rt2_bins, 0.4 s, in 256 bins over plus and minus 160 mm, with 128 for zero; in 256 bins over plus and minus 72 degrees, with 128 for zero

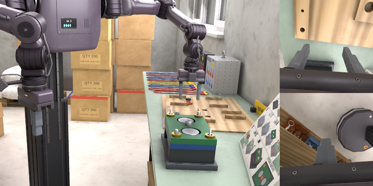R 370 -299 167, 0 0 -100, -100 0 0, 0. L 397 408 144, 2 -2 -100, 73 68 0, 66. Base. Camera 1102 -676 491, -66 71 -26, 73 69 3

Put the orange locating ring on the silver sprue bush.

0 128 128 128 128 128 128 254 79 200 111 128 129 128 103 128 128 128
